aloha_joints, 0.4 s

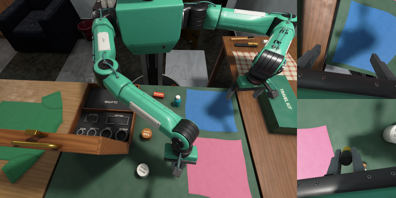R joints 92 -7 -96 42 -98 80 -121, 786 73 98, 27 -5 -96, -16 -99 1, 21. L joints 89 70 -78 112 94 -100 42, 512 395 152, -1 0 -100, 0 -100 0, 110. Torso joints 518. Base. Camera 908 -3 767, -56 -3 -83, 3 100 -6
[1.549, 1.228, -1.368, 1.950, 1.635, -1.746, 0.726, 1.00, 1.613, -0.121, -1.668, 0.725, -1.711, 1.390, -2.117, 0.19, 0.518, 0.000, 0.000, 0.000]

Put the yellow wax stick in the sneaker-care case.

[1.548, 1.229, -1.368, 1.950, 1.634, -1.745, 0.725, 1.00, 1.673, 0.214, -1.677, 1.286, -1.723, 1.457, -1.796, 0.14, 0.518, 0.000, 0.000, 0.000]
